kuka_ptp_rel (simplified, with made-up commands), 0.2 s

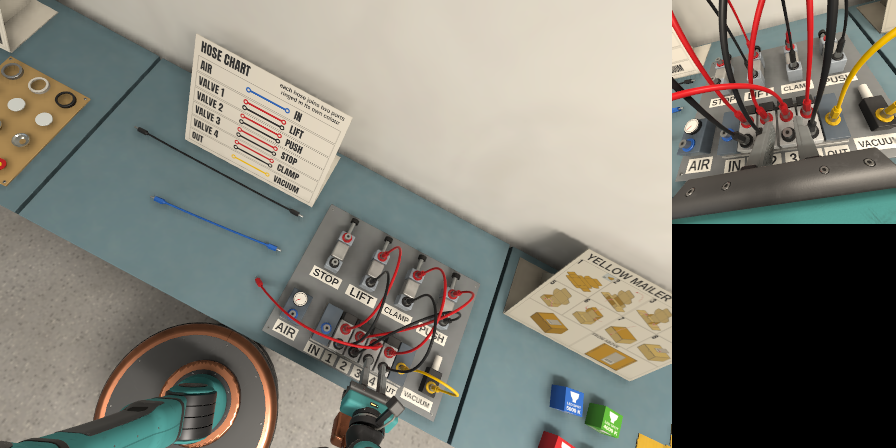R joints 50 -19 124 53 64 91, 476 -242 122, 73 26 -64, 33 -94 0, 27. Base. Camera 369 -26 961, 33 9 -94, 68 -72 17

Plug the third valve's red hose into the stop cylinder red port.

PTP_REL {A1 2.39, A2 -2.47, A3 -2.56, A4 -1.89, A5 5.36, A6 -0.17}
